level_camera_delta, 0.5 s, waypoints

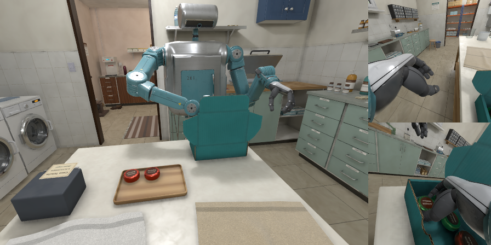R 187 354 684, 34 92 17, 78 -17 -61, 30, tips 16 14 124, 15 75 125, 6 44 63. L 402 209 695, -37 79 -50, -73 8 68, 32, tips 15 -23 125, 21 -70 125, 4 -70 125. Base. Camera 384, -1 35 94, 100 2 0

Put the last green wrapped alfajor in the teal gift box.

R500507501500500500505t500496500i500504500m500500500 L500500500500500500499i500501500m500500500
